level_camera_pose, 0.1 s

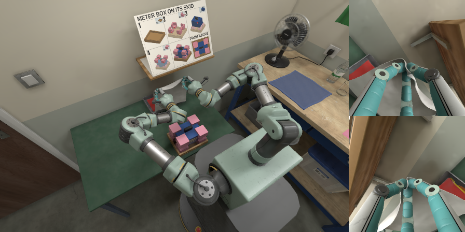R 67 719 819, -51 10 85, 5 100 -8, 1, tips 0 -7 148, 7 6 149, -6 6 148. L -101 729 719, -51 11 85, -5 -99 9, 1, tips 0 7 149, 7 -5 149, -8 -6 149. Base. Camera 993, 0 81 59, 100 0 0
R517680455449510585505600492001t500500500i500500500m500500500 L475682430449511585495401509001t500500500i500500500m500500500 B500500500

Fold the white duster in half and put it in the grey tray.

R517680455449510585505600492000t500513494i487490491m511491492 L475682430449511585495401509000t500487493i487509491m515509491
